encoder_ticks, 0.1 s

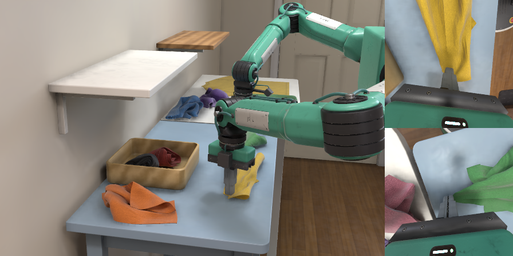R joints 110 40 -127 113 -87 66 68, 523 -214 815, 1 -7 -100, 1 100 -7, 2. L joints 88 65 -100 117 84 -80 -58, 498 329 814, 0 0 -100, -94 34 -1, 0. Torso joints 536. Base. Camera 376 1408 1328, 19 -93 -31, -98 -21 1
3295,2504,609,3334,1062,2803,2824,2,3052,2790,915,3376,3006,1138,1389,0,536,0,0,2048

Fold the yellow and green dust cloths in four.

3295,2477,620,3332,1073,2812,2845,5,3065,2809,891,3367,3006,1148,1361,0,535,0,0,2048
